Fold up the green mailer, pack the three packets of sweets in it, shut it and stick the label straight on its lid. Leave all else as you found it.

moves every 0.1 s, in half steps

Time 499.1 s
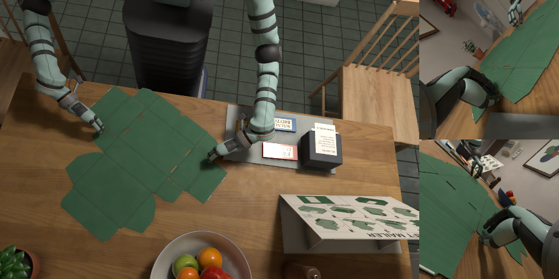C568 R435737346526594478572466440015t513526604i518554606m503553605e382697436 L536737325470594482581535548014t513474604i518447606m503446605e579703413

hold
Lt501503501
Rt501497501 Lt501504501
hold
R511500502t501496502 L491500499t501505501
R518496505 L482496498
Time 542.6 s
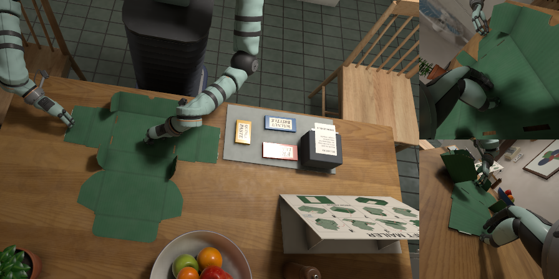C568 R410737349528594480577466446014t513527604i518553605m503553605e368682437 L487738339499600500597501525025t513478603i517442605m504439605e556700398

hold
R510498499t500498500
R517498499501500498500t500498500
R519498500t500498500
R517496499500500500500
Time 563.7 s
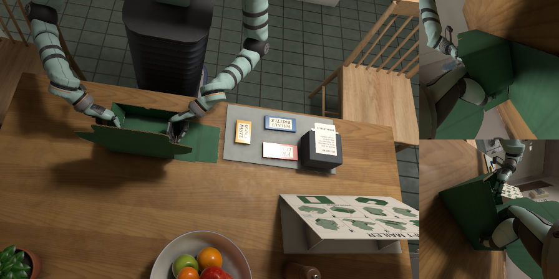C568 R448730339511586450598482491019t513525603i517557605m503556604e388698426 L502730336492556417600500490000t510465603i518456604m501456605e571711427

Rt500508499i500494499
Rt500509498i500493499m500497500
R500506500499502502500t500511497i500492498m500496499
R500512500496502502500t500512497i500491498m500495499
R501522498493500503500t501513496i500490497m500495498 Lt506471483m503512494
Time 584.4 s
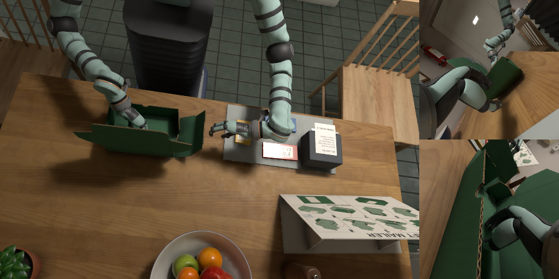C568 R468737344493597477583493444030t512518604i518561605m504561605e404703421 L536722340447585494585553495037t513485604i517436605m503436606e585697410

L428506502490494501500
L417484504
L413474507498498499500m500499500
L417474504
L424480504e461512490
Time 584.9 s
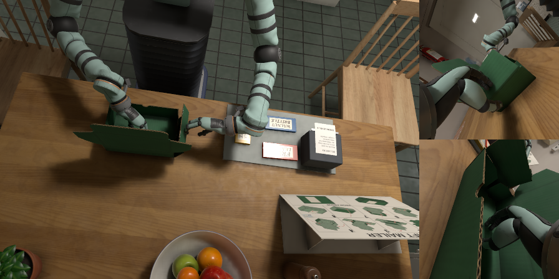C568 R468737345493597477583493444030t512518605i518561605m504561605e404703421 L515719341447584489585553495037t513486604i517436605m503435605e577702410

L436492504
L446502504i501498501
L458514502
L468522501498500499500t500497500i501501501m500503500
L479522496489494491500t500495500i500505500m500505500
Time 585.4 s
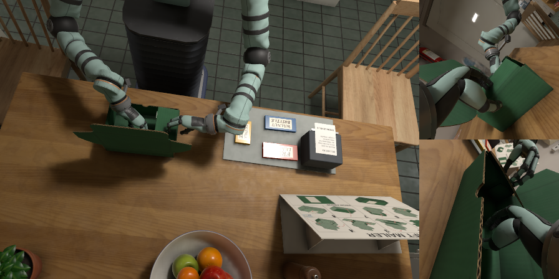C568 R468737345493597477583493444030t512518605i518561605m504561605e404703421 L501721341447584489585553495037t513485604i518436606m503435605e568705410

L490520489478488482500t500495500m500505500
L496520488474488477500t500495500i500501500m500506500
L497524489474488474500t500496500m500506500
L499524490476490475500t500500499i500502500m500501500
L499522490476492478500t500495499i499507499m500501499
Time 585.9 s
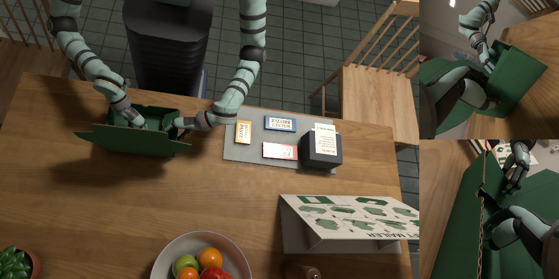C568 R468737345493597477583493444029t512519605i518561605m504561605e404703421 L500727338467588465594533494028t513480604i518438606m503442606e566708414

Rt504498500 L499520490478494479500t500493499i499508499m501502499
L499516490482496479500
Rt504497501 L499512494488496485500t500495499i500506499m500503499
Rt504497501 L500512496491498492500t500495498i500507498m500504499e487508509
L500520496493498496500t501494498i500508498
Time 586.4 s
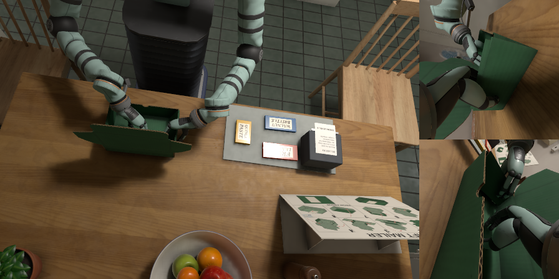C568 R468737345493597477583493444029t512519604i518561605m504561605e404703421 L500731336481585450598518494019t513475603i517443605m503443604e563710417

L499530497494498498500t501493498
L499532497t502492499i500507499m500503500
L501528498t502491498i500507498m500504499
L501524498t502490497i500508498m500504499
L501528498t503489497i500508498m500504499
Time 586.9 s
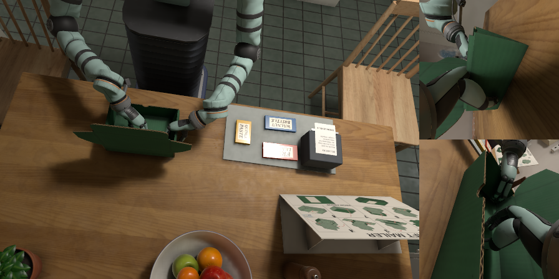C568 R468737345493597477583493444029t512519604i518561605m504561605e404703420 L500735335483584448598517495015t511474603i517447604m503446604e562711418

Rt505496501 L501530498t503488496
L502532497t504487496i500506498
Lt504490498i500503499m500501500
Lt504493499i500501500m500499500
Rt506495501 Lt504496500i500498501m500498501
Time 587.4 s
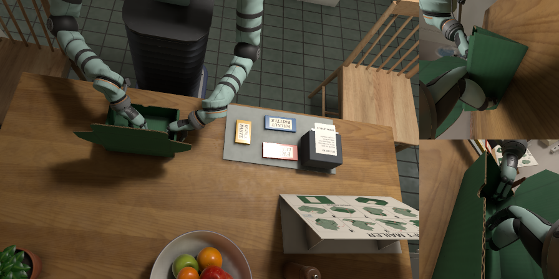C568 R468737345493597477583492444028t511520604i518561605m504561605e404703421 L500735335485585450599516497012t509474603i518450603m503448604e562711418

L502530497t504498500i500497501m500497501
Lt504499501i500497501
Rt506494501 Lt503499500i500497500
Lt503497500i500499500
L505516496t503486496i500506498m500503499
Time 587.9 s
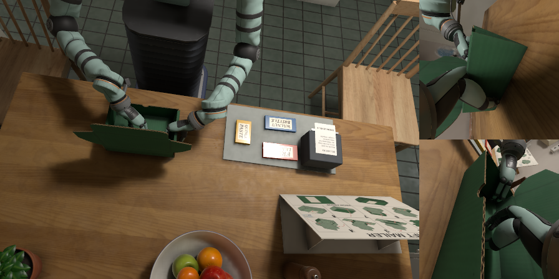C568 R468737345493597477583492444028t512519604i518561605m504561605e404703421 L500736335484585450599516496019t511477604i518446604m503446605e561711418

L505508496t504475490i499514495m500507497
R502500497t506494501 L499502497500500500500t504474490i499514495m500507497
R501500498500500500500t506494501 Lt504473489i499515495m500508498
R500502500 Lt505473488i500514495m500507498
Lt505471487i500514494m501507498
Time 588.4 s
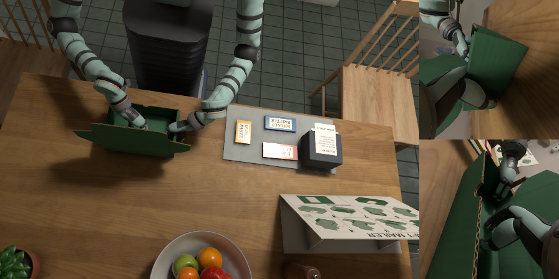C568 R469737344493597477583493444032t514516605i518561605m504561605e404703420 L500736335486586451599514497008t511473604i517453603m503451604e562711417

Rt503498500 Lt505470486i500514494m501507497
Lt505468485i500514494m501507498
Rt502499500 Lt505468483m500507497
Lt506466482i498513493m500507497
Rt500501500 Li494512494
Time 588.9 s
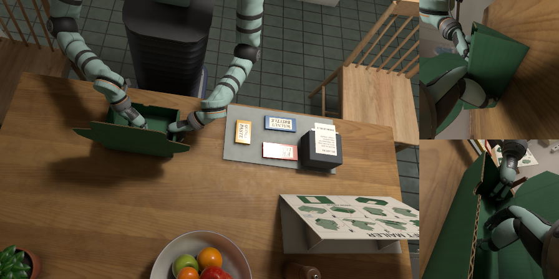C568 R468737344493597477583493444033t515515605i518561605m504561605e404703420 L500736335486586450599514497004t512472604i522457603m504454603e562711417

Lm500507497
Rt499502500 L500502500i497513493
Rt499503500
hold
Rt499503500 L500500500
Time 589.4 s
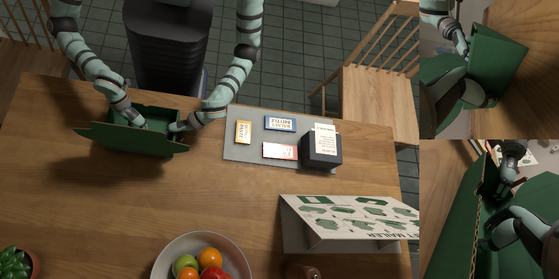C568 R468737345493597477583493444032t514516605i518561605m504561605e404703420 L500736335486586451599514497004t510471604i514456603m504454604e562711417

Rt498503500
Rt498504500
L499502502
hold
Rt499503500
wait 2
L500504500
L500510500
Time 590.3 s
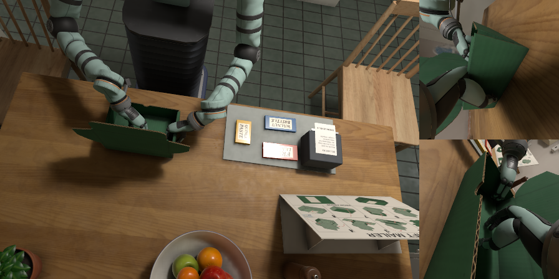C568 R468737345493597477583493444030t512518605i518561605m504561605e404703420 L500736335486586451599514497004t510471604i514456603m504454604e562710417

L501516503
L502518501
L500522500t507467482i502515492m500508496
hold
L500522500t504480492i501509496m500504498
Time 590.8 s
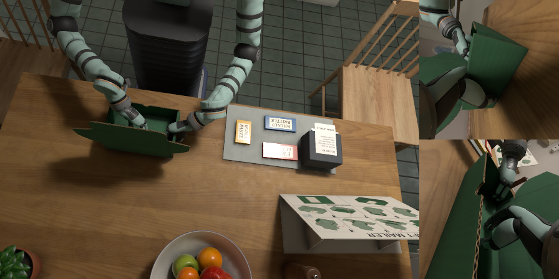C568 R468737345493597477583493444029t512519605i518561605m504561605e404703420 L500736335487586451599514498003t509471604i517456603m503454604e561710417

Rt501501499 Lt501498500i499502500m501500500
L502522501t501501500i497499500m500499500
Lt501501500i498498500m500498500
Lt501501500i499497500m500497500
Rt501501500 L503520499t501501499i499497500m500497500
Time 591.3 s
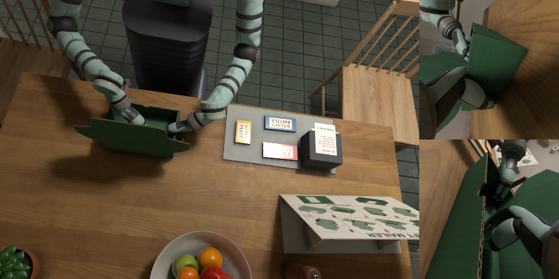C568 R468737345493597477583493444029t512519604i518561605m504561605e404703420 L500737335486587452599515497009t508475604i514454603m504452604e561710417

Lt503504500i500493501m500494501
Rt501500500 Lt504503500i501494501
Rt502500501 Lt505502500i502494501m500495501
L504514500t502500500i502496501
L504512500t501499500i502497501
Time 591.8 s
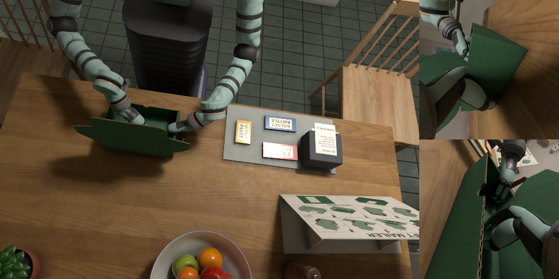C568 R468737345493597477583493444029t512519604i518561605m504561605e404703420 L500737335486587452599515497020t513478604i516446604m504445605e561710417

L503516499i502498501
L504518500
L504518500
Rt501500500
Rt501499500
hold
Le518498502
